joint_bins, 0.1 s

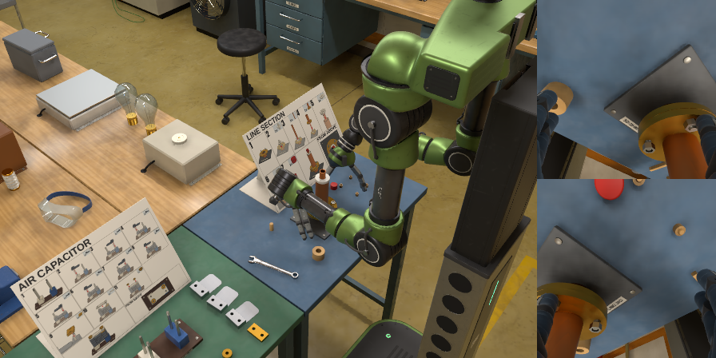R joints -5 -9 100 41 -74 136, 399 -92 954, -23 21 -95, -65 -76 -1, 126, tips 0 -76 145, 12 74 146, -12 74 147. L joints -5 -8 99 40 -73 137, 405 94 953, -23 -20 -95, 65 -76 0, 126, tips 0 77 144, 12 -74 147, -12 -74 146. Torso joints 830. Base. Camera -354 1051 2200, 52 -54 -66, -74 -67 -4

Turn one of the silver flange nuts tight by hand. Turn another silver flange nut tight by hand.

130 130 126 128 126 127 254 128 128 129 128 128 128 128 128 128 127 127 129 128 129 129 255 128 128 128 128 128 128 128 128 128 128 128 128 128
